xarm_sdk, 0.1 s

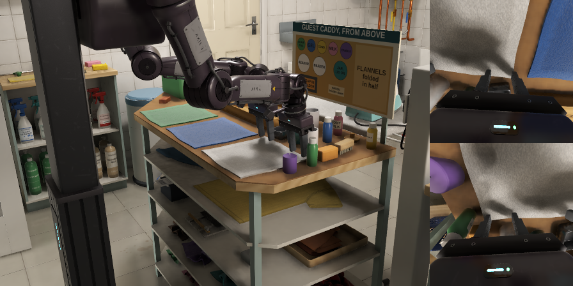R 549 -78 23, 14 0 -99, 0 100 0, 46. L 554 100 22, 14 0 -99, 0 100 0, 45. Base. Camera -284 -1102 528, 44 83 -34, 87 -48 -4
right.set_servo_cartesian([549.1, -77.6, 23.4, -179.9, 8.0, -180.0])
right.set_gripper_position(357)
left.set_servo_cartesian([553.7, 100.2, 22.4, 179.8, 8.1, -179.8])
left.set_gripper_position(352)
base.move(0.0, 0.0, 0.0)

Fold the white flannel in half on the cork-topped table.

right.set_servo_cartesian([549.8, -76.0, 18.5, -180.0, 8.0, -180.0])
left.set_servo_cartesian([553.6, 100.0, 17.5, 180.3, 7.9, -179.7])
base.move(0.0, 0.1, 0.0)
